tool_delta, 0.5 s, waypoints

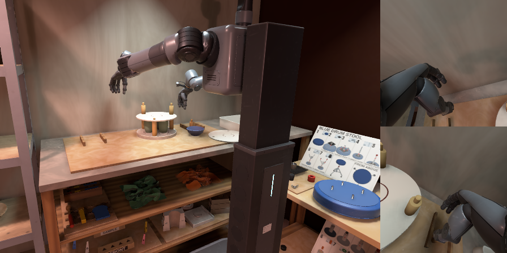R -42 261 1528, -1 100 2, -36 -2 93, 54, tips 16 11 123, 27 82 125, 6 82 125, -16 82 121. L -421 165 1453, -1 100 0, 77 1 -64, 49, tips 17 -14 123, 27 -80 124, 6 -79 124, -16 -80 121. Base. Camera 1240, 1 25 97, 100 -2 0

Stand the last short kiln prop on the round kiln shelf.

R436506568501500500501t500499500i500501500m500500500r500500500 L499499500t500500500i500500500m500500500r500500500 B500500500
